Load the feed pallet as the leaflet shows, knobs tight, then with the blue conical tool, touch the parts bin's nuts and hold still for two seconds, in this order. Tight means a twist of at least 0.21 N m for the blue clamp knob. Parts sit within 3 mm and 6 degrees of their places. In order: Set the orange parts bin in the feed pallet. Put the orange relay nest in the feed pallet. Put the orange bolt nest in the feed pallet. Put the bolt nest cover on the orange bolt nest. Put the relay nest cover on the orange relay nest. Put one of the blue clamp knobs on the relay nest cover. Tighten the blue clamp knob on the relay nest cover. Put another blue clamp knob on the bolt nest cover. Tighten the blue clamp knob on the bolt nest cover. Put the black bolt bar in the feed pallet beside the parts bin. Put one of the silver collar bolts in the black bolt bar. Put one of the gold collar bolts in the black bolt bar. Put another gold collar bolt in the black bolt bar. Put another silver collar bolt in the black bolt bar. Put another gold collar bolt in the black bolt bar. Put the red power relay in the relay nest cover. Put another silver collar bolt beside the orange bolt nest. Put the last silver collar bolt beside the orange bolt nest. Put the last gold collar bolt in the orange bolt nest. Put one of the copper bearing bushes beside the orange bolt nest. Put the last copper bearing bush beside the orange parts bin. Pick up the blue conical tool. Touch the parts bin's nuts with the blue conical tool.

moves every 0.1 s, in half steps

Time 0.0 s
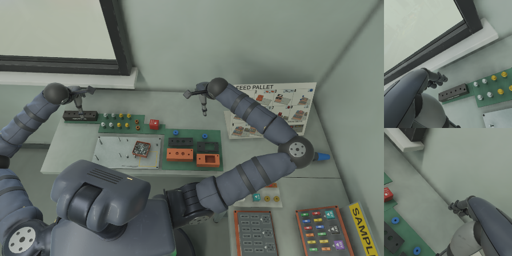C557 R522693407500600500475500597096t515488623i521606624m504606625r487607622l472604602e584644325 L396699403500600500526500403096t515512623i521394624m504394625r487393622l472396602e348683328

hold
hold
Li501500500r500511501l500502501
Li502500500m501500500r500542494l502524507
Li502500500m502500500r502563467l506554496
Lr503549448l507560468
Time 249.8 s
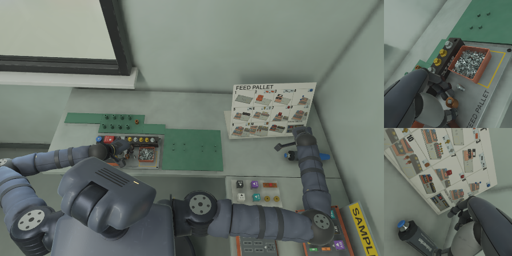C557 R639729382548588500500500600044t515506624i515587625m506544574r490540566l479539559e600674281 L435761376500600501450500413024t515472625i524433625m506433626r490458557l478459552e346703329

Lr500500505l500502506
Lr500500503
Lr500500502l500500503
Lr500500502l501500502
L500496500r500500502
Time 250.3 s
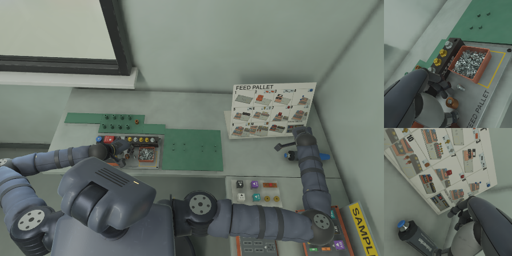C557 R639729382548588500500500600044t515506624i515587625m506544574r490540566l479539559e600674281 L435761376500600501450500413030t514476625i524431625m506431626r490459563l478461558e346703329

L499474502500498500500r500500502
L499448507500496500500t501501500i500499501m500499500r500500502l500500501e497470510
L502436532500492500500e507462523
L506440563500490500500i500499500r500501501e520466533
L508462587498488499500r500501501e530476539
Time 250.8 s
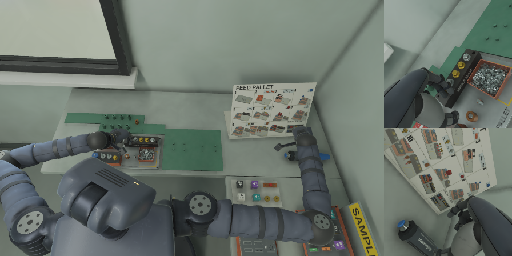C557 R639728382548588500500500600044t515506624i515587625m506544574r490540566l479539559e600674281 L436747386500600501456501410032t515477625i524430626m506430626r490459565l478461559e348696334

L508486603500488500500
L507498610500488500500
L507500610500486500500
L509500609500486500500
L510504604502488501500e560496540
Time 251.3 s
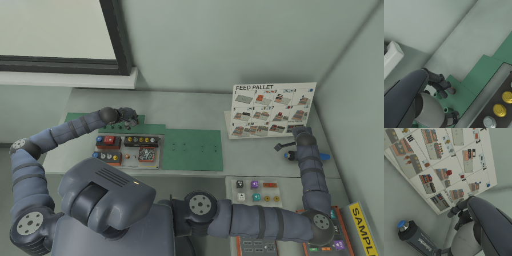C557 R639729382548588500500500600044t515506624i515587625m506544574r490540566l479539559e600674281 L439746415500600499467499406032t515477625i524430625m506430626r490460566l478461559e362695345

L506516589503488500500e555498533
L503530571503490500500e548512523
L501540544503492500500
L501542518
L499528504502498501500
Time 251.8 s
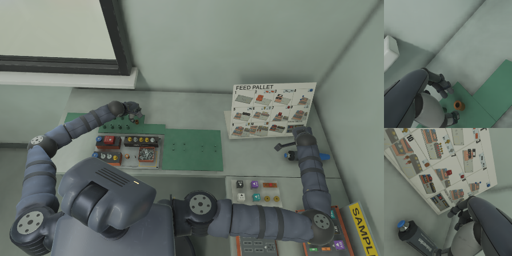C557 R639729382548588500500500600044t515506624i515587625m506544574r490540566l479539559e600674281 L440755429500600500474500404032t515477625i524430625m506430626r490460566l478461559e374698351

L500510500
L500502500
hold
L500502500
L500510500
L500520500
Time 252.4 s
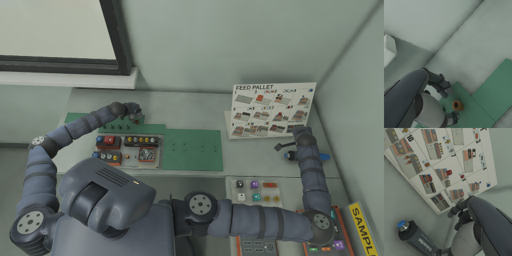C557 R639729382548588500500500600044t515506624i515587625m506544574r490540566l479539559e600674281 L440756429500600500474500403032t515477625i524430625m506430626r490460566l478461559e374699351

L500524500
L498524499t500494500i500505500m500505500
L498520499
L500512500t500494500i500506500m500506500
L500506500t500494500i500506500m500506500
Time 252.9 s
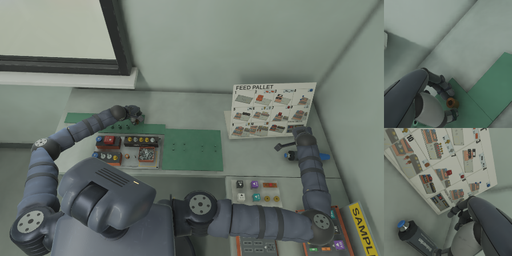C557 R639729382548588500500500600044t515506624i515587625m506544574r490540566l479539559e600674281 L440762429500600500474500404021t515471625i524435626m506435626r490460566l478461559e375702350

Lt500494500i500506500m500506500
Lt500494500i499506500m500506500
Lt500499499i499506499m500501499
Lt500493498i499503499m500503498
Lt501486496i499504498m500505497r500500498l501500498
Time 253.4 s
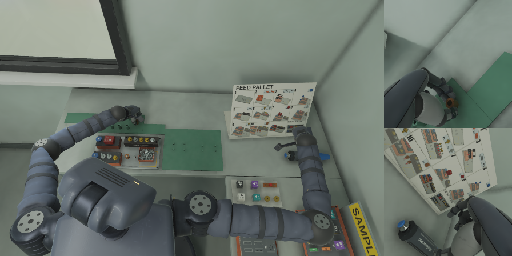C557 R639729382548588500500500600044t515506624i515587625m506544574r490540566l479539559e600674281 L440762429500600500474500403014t515469625i524441626m506439626r490460566l478461559e375702350

Lt501486496r500500497
L500500500t501488496r500500497l501500497
L500496500m500506498r500500497
L500478500500498500500r500500497l501500498
L500456497500496500500i499506498r500500497l500500498
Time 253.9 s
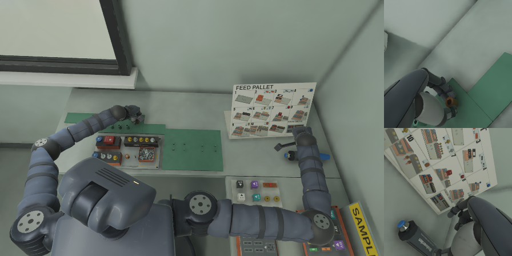C557 R639729382548588500500500600044t515506624i515587625m506544574r490540566l479539559e600674281 L440760429500600500475500403012t515466624i524440626m506438626r490460561l479461556e375701350

L501438488500494500500e486464504
L503430474500492500500r500499497l500500498
L505442445500490500500
L506466418500490500500m500507497r500499498l500499498
L507486404500490500500t501487496m500508497
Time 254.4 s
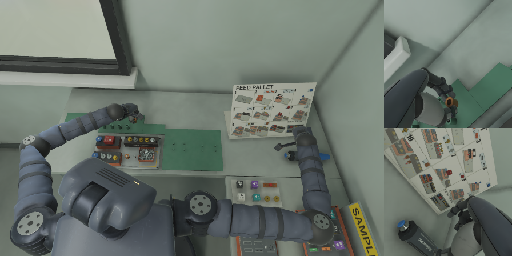C557 R639729382548588500500500600044t515506624i515587625m506544574r490540566l479539559e600674281 L441746418500600501482501402012t515467624i524440625m506439626r490459558l479460553e368695349

L510496401498488499500t501486496i499507498r500499499l500499499e472502483
L511502399497488500500t501485496l500499499e480502487
L511502399497488500500t501485495m500508496r499499499e486508489
L511504402497490500500r499499499l500499499e493512492
L510506406499490502500e498514496
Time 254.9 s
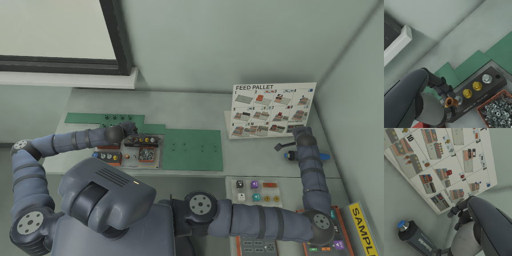C557 R639729382548588500500500600044t515506624i515587625m506544574r490540566l479539559e600674281 L443745390501600501493501400011t515466624i525441625m507439625r490458556l478459551e362697345

L507520419499490502500e502520497
L507534439497492500500
L504540465t501488496i498506498m499508497r500499500
L502538484499498502500t501490497i498505498m499507497
L499524494500498500500
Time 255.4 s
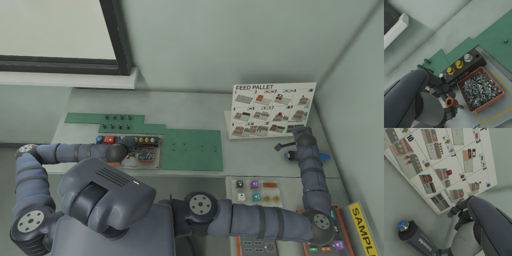C557 R639729382548588500500500600044t515506624i515587625m506544574r490540566l479539559e600674281 L445753376500600500500500400012t515467624i524441625m506439625r490457556l478458551e363703344

L500508497m500506498
hold
hold
L500502500499500502500
L503506500
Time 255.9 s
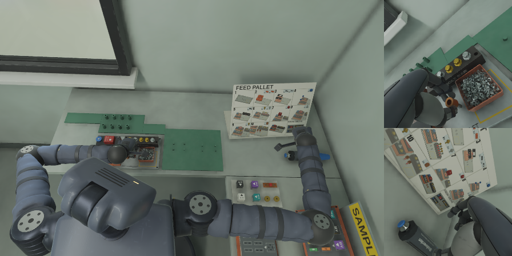C557 R639729382548588500500500600044t515506624i515587625m506544574r490540566l479539559e600674281 L445754376500600500500500400012t516467624i524440625m506439626r490457556l478458551e363704344

L501508498499500502500
L500508500
L500510500
L500512500
L500516500
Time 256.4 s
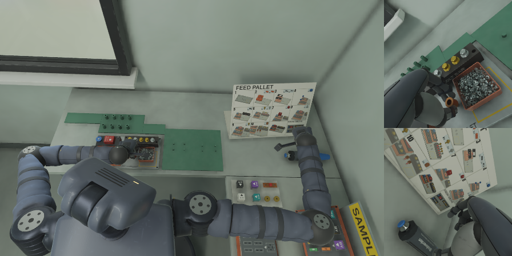C557 R639729382548588500500500600044t515506624i515587625m506544574r490540566l479539559e600674281 L445757376499600499500499400012t516467624i524440625m506439626r490457556l478458551e364705343

L500520500
L500518500
L500512500
hold
hold
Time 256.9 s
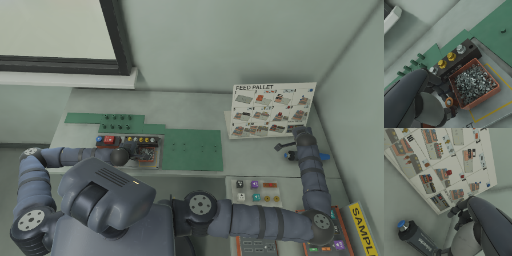C557 R639729382548588500500500600044t515506624i515587625m506544574r490540566l479539559e600674281 L445761376499600499500499400012t516467624i524441625m506439626r490457556l478458551e364707343

hold
Ri500502500
Rt500496501i502506501m499501512 Lt500489497i500504499
Rt500489501i505511501m498510532
Rt500485499i506511500m499539546
Rt500487498i506512498m501559535
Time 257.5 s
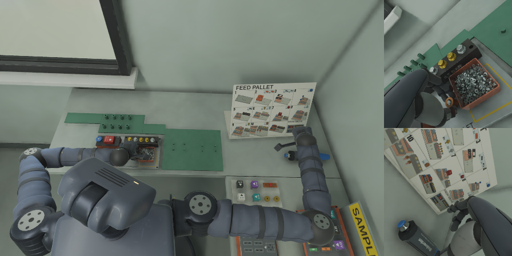C557 R639729382548588500500500600076t515493625i521600626m504568619r490540566l479539559e600674281 L445761376499600499500499400012t515467625i524441625m506439626r490457556l478458551e364707343

Rm502542516
Rm501524501
Rm500510499
hold
hold
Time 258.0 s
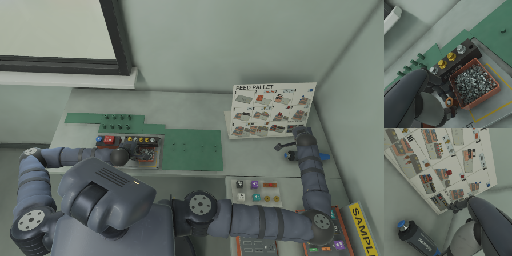C557 R639729382548588500500500600096t515488623i523604625m506606625r490540566l479539559e600674281 L445761376499600499500499400012t515467625i524441625m506439626r490457556l478458551e364707343

hold
hold
R510518500t500511501i500494500m500493500 Lt501493498i499502499m500504498
R523538500t500517501i500488500m500487500 Lt500498500i500501500m500501500
R527548501t500515501i500488500m500487500 L500500500t500501500i500499500m500499500
R529548502t500506500i500495500m500489500 L500494500t500502500i500498500m500498500e499490504
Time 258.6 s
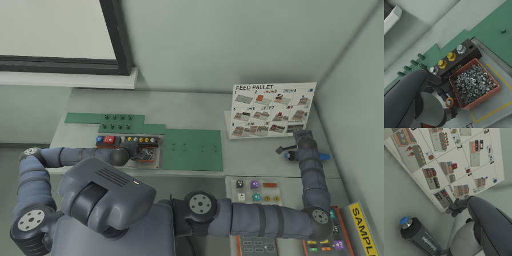C557 R643737382548588500500500600073t515504624i523592625m506593625r490540566l479539559e600674283 L445761376499600499500499400015t515469625i525440625m506438626r490457556l478458551e364707343

R527546501t500503500i500495500m500495500 L498472499t500503500i500496500m500496500
R526544500t500504500i500498500m501500500 L497448500t500505500i500494500m500495500r500500501l500500501
R523540500t500508500i500496500m500499500r500500499l500500499 L483428509t500506500i500493500m500494500r500502503l501502503
R521534499500502500500t499500500i500498500m500498500r500500501l500500501 L462422519l501503504
R516528500t500498500r500500501l500500501 L438436530i499497500r500502506l500501504e447450476
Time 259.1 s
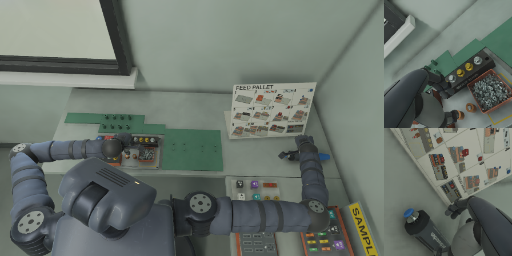C557 R650748382548588499501500600064t515509624i523587625m506588625r490540566l479539560e600676289 L439744379499600500500500400029t515475625i524431625m506431626r490459559l478461554e360699343

R511522499 L418454540r500501505l500500503e435458459
R503512500 L407466544r500500504e436468449
Rt500499500 L406472545r500500502l501500502e438470446
L406474545r500500502
L410474543r500500502l500500502
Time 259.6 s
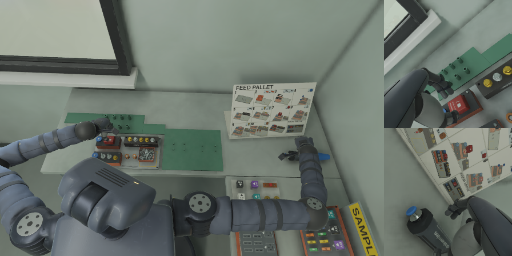C557 R651750382548588499501500600066t515507624i523587625m506588625r490540566l479539560e600677291 L414735391499600499500499400030t515476625i524431625m506430626r490460565l479460558e343689330

L421478539
L429480536
L442484528l501501501
L458488521
L479494511
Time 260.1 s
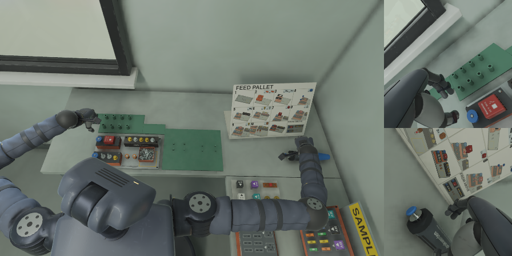C557 R651750382548588499501500600066t515506624i523587625m506588625r490540566l479539560e600677291 L398731399499600499500499400030t515476625i524431625m506430626r490460566l479461560e337687322

hold
hold
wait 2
R513516500
R526534500
R527544501
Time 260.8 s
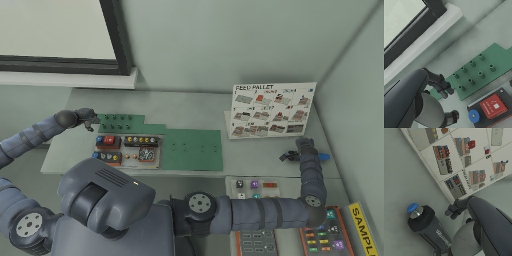C557 R654754382548588499501500600066t515506624i523587625m506588625r490540566l479539560e600678293 L398731399499600499500499400030t515476625i524431625m506430626r490460566l479461560e337687322

R524542501t500504500i500495500m500496500l500500499
R517532501t500505500i500494500m500495500
R511520499t500505500i500495500m500495500
R507510498t500504500i500495500m500495500
Rt500504500i500495500m500495500
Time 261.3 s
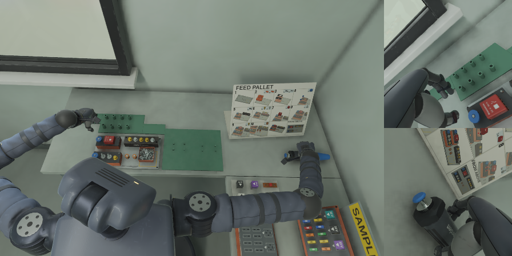C557 R658762382548588499501500600054t515512624i523581625m506582625r490540566l479539559e600680299 L398731400499600499500499400030t515476625i524431625m506430626r490460566l479461560e337687322

Rt500504500i501495500m500495500
Rt500504500i501500500m500495500
Rt500504500i500501500m500501500
Rt500501500i500499500m500499500
Rt501511498i499493499m500494498r500500498l500500499
Rt502523495i499487498m500487497r500500497l501500497
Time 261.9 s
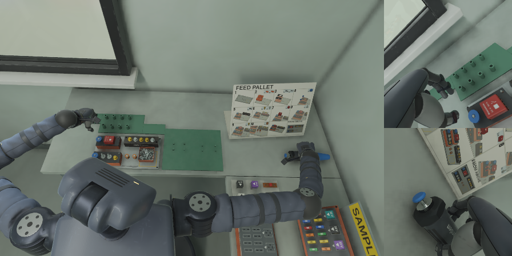C557 R658762382548588499501500600045t515517624i524577625m506578625r490540565l479539559e600680299 L398731400499600499500499400030t515476625i524431625m506430626r490460566l479461560e337687322

R500496500t502530492i498484497m500484495r500500497 L501500498500504500500
R496474499499500502500r500500497l501501497 L507500485505522497500
R490448497498498503500t502531492i498483497m499483496r500500497 L515502471511544493500
R467428490495494506500r500500497l500500498 L516502464512554491500
R441422484491490511500r500500497l500500498 L516502464513556490500e474496449
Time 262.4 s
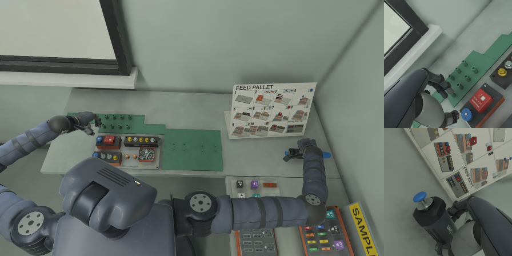C557 R653751380544590498498504600044t516517624i523576625m506576625r490540561l479540555e600678294 L402732394505600506467507406030t515476625i524431625m506430626r490460566l479461560e333688314

R418440484490488513500 L517504465515556491500
R406464484489486514500t501532491i499484497m500485495r500501497l500501498e499492453 L518504468515556491500
R398478484488484516500 L519506469512556491500
R396478484486484517500 L516506470512554491500
R394476483486484517500r499501499l500501499 L513512474512548491500
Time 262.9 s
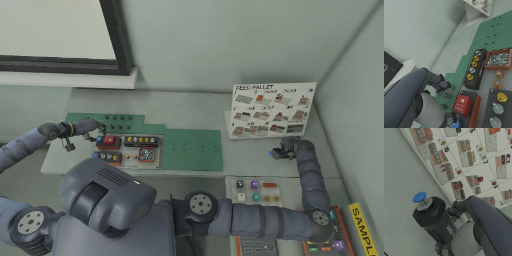C557 R627743376533594493483513598044t515517624i524576625m506576625r490541557l479541552e600674282 L407733385517598513426521436030t515476625i524431625m506430626r490460566l479461560e329688305

R393474484486484517500 L509520479509538495500
R394476486486486517500 L506514489505520497500
R396476487486486517500r500501499l500500499 L502504497501506498500
R396476487485484519500
R393476487485482519500e501506511
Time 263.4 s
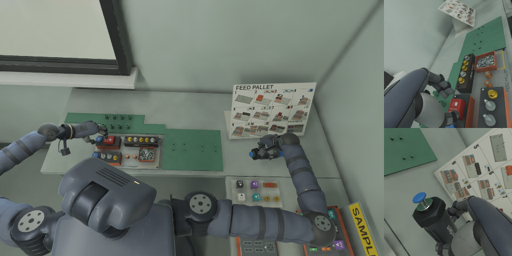C557 R598737372519597484466522591043t515517624i524576625m506576625r490542556l478542551e599673280 L409735383521597513419525447030t515476625i524431625m506430626r490460566l479461560e329690304

R389476489485482519500e503512512
R391474490485484519500
R392476491484484520500
R394478493484484520500
R393476494485482519500
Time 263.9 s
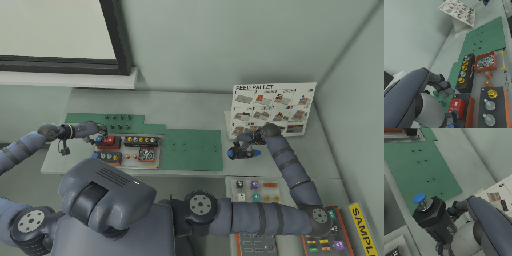C557 R568731369506596473448526581043t514517624i524576625m506576625r490542556l478542551e600675286 L409735383521597513419525447030t515476625i524431625m506430626r490460566l479461560e329690304

R391476493485482519500
R393478494485482519500
R397478495485484519500
R397478498485484519500
R396480500484482520500
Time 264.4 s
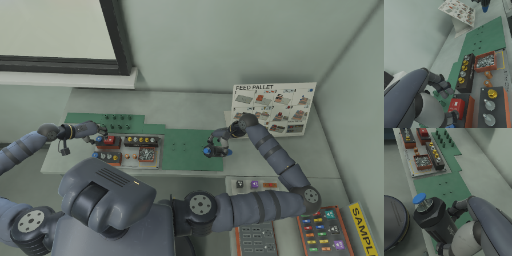C557 R539726367495591460430526567043t514517624i524576625m506576625r490542556l478542551e600678302 L409735383521597513419525447030t515476625i524431625m506430626r490460566l479461560e329690304

R395480501484482520500
R395482504485482519500
R392482504485482519500t504531491m499484495r500501500e471512589
R391482503484482520500
R392482504484482520500
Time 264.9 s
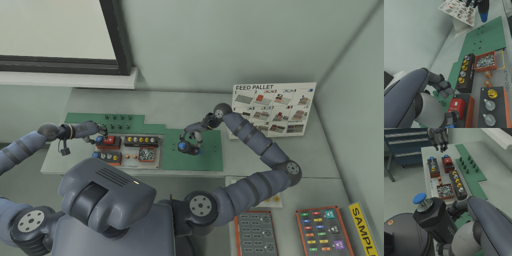C557 R509721368487582445415520549043t514518624i524576625m505576625r490543556l478542551e593683325 L409735383521597513419525447030t515476625i524431625m506430626r490460566l479461560e329690304

R394486508485482519500
R393488510485482519500
R391490509484482520500
R393490510484482520500e427522577
R396492512485484519500
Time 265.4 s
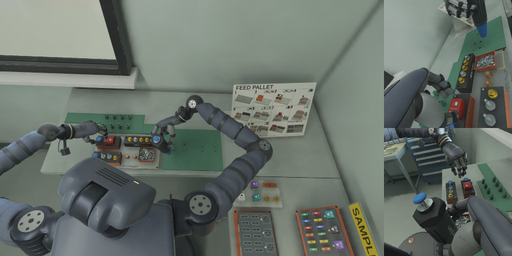C557 R479718371485570430405510531043t514518624i524576625m505576625r490543556l478542551e575690349 L409735384521597513419525447030t515476625i524431625m506430626r490460566l479461560e329690304

R399494512486484517500
R406500513486484517500
R426516513489488514500
R452532513493492509500t505531492
R477534507
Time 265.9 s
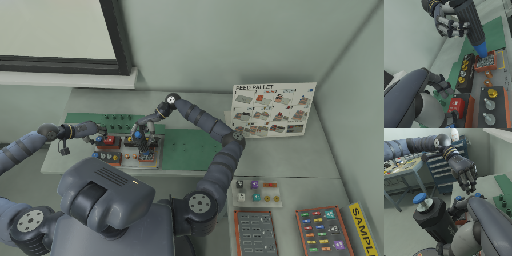C557 R459722374486560422402501519043t514517624i523576625m505576625r490543556l478542551e554699362 L408735384521597513419525447030t515476625i524431625m506430626r490460566l479461560e329690304

R495526503500500503500e492510501
R502514501e501502498
Re503498500
R500498500
hold
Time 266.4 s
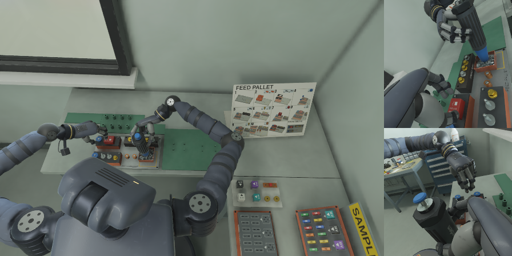C557 R458725374485561422402500519044t514517624i523576625m505576625r490543556l478542551e553700362 L409735384521597513419525447030t515476625i524431625m506430626r490460566l479461560e329690304

R500500500
R502506501
R502514501
R502512501
R499506502
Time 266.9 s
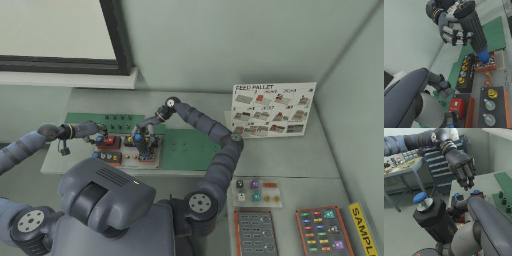C557 R458728375485561422402500519044t515517624i523576625m505576625r490543556l478542551e553702362 L409735384521597513419525447030t515476625i524431625m506430626r490460566l479461560e329690304

R500502500
hold
hold
hold
hold
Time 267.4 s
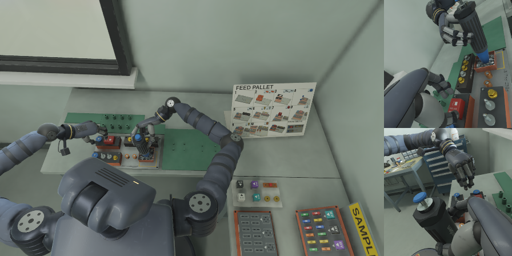C557 R458728375485561422402500519044t515517624i523576625m505576625r490543556l478542551e553702362 L409735383521597513419525447030t515476625i524431625m506430626r490460566l479461560e329690304

hold
hold
hold
hold
hold
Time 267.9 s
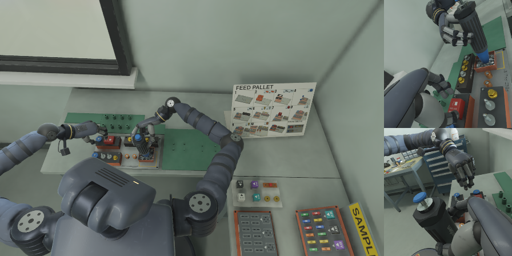C557 R458728375485561422402500519044t515517624i523576625m505576625r490543556l478542551e553702362 L409735383521597513419525447030t515476625i524431625m506430626r490460566l479461560e329690304

hold
hold
hold
hold
hold
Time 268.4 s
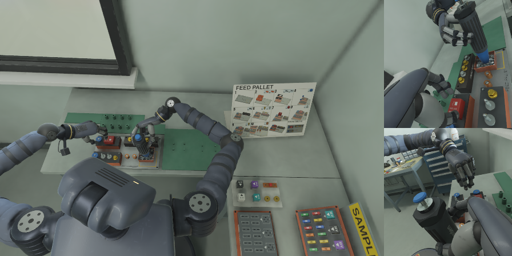C557 R458728375485561422402500519044t515517624i523576625m505576625r490543556l478542551e553702362 L409735383521597513419525447030t515476625i524431625m506430626r490460566l479461560e329690304

hold
hold
hold
hold
hold
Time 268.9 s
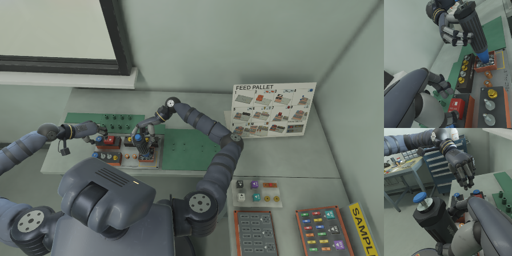C557 R458728375485561422402500519044t515517624i523576625m505576625r490543556l478542551e553702362 L409735383521597513419525447030t515476625i524431625m506430626r490460566l479461560e329690304

Rt503531491
hold
hold
hold
hold
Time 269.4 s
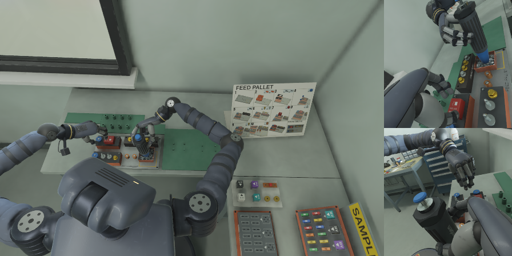C557 R458728375485561422402500519043t515517624i523576625m505576625r490543556l478542551e553702362 L409735383521597513419525447030t515476625i524431625m506430626r490460566l479461560e329690304

hold
hold
hold
hold
hold
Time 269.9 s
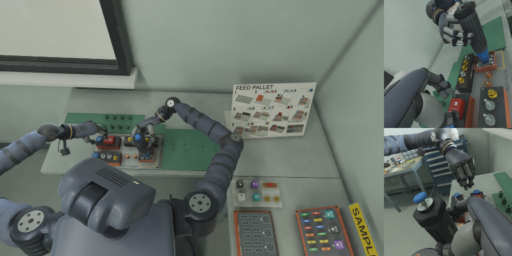C557 R458728375485561422402500519043t515517624i523576625m505576625r490543556l478542551e553702362 L409735383521597513419525447030t515476625i524431625m506430626r490460566l479461560e329690304

hold
R501474496
R506450489500502497500
R530442485505506494500
R556450483509510489500
